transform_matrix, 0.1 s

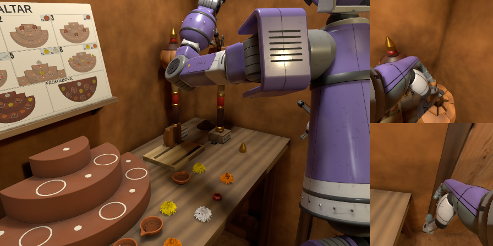R 435 -183 69, 34 22 -91, 54 -84 0, 30, tips 16 16 107, 16 78 108, 6 43 74, -10 40 66. L 636 176 442, 30 -57 -76, -81 -58 11, 2, tips 17 -34 124, 17 -57 126, 7 -45 62, -10 -43 55. Base. Camera -549 451 562, 92 -11 -37, -12 -99 -2
right matrix: 0.768 0.543 0.339 0.435 0.496 -0.839 0.223 -0.183 0.405 -0.003 -0.914 0.069; gripper: 0.030; thumb: 0.016 0.016 0.107; index: 0.016 0.078 0.108; middle: 0.006 0.043 0.074; ring: -0.010 0.040 0.066
left matrix: 0.503 -0.809 0.302 0.636 -0.582 -0.576 -0.573 0.176 0.638 0.113 -0.761 0.442; gripper: 0.002; thumb: 0.017 -0.034 0.124; index: 0.017 -0.057 0.126; middle: 0.007 -0.045 0.062; ring: -0.010 -0.043 0.055
base: 0.000 0.000 0.000

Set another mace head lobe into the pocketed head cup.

right matrix: 0.768 0.543 0.339 0.435 0.496 -0.840 0.223 -0.183 0.406 -0.003 -0.914 0.069
left matrix: 0.396 -0.895 0.204 0.639 -0.656 -0.431 -0.620 0.172 0.643 0.111 -0.758 0.442; gripper: 0.000; thumb: 0.018 -0.049 0.119; index: 0.019 -0.041 0.120; ring: -0.010 -0.044 0.055
